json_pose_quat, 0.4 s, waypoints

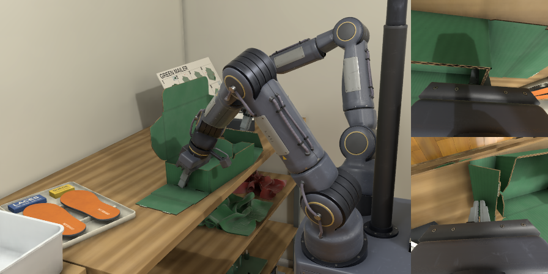R 472 -263 77, 24 26 -93, 10 95 29, 3. L 521 77 18, 48 -5 -88, 10 100 0, 2. Base. Camera -159 1218 578, 44 -84 -30, -89 -45 -4
{"right": {"position": [0.472, -0.263, 0.077], "rotation": [0.112, 0.065, 0.981, 0.141], "gripper": 0.003}, "left": {"position": [0.521, 0.077, 0.018], "rotation": [0.247, 0.048, 0.968, -0.012], "gripper": 0.002}, "base": [0.000, 0.000, 0.000]}

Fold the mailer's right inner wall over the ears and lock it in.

{"right": {"position": [0.471, -0.249, 0.093], "rotation": [0.171, 0.065, 0.979, 0.086], "gripper": 0.037}, "left": {"position": [0.521, 0.077, 0.009], "rotation": [0.247, 0.047, 0.968, -0.010], "gripper": 0.000}, "base": [0.000, 0.000, -0.001]}
